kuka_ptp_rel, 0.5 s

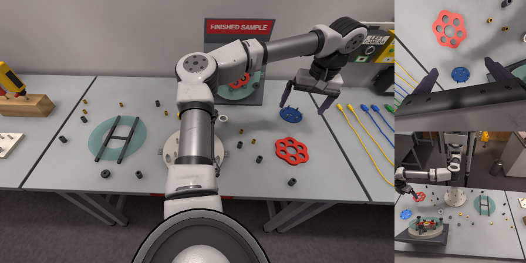R joints -9 101 83 85 79 98 116, 702 -321 145, -1 1 -100, 24 97 0, 110. Torso joints 622. Base. Head 3 50. Camera 247 3 549, 64 3 -77, 5 -100 0

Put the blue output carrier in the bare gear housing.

PTP_REL {A1 13.59, A2 -4.09, A3 5.18, A4 -28.03, A5 5.15, A6 -2.83, A7 20.14}
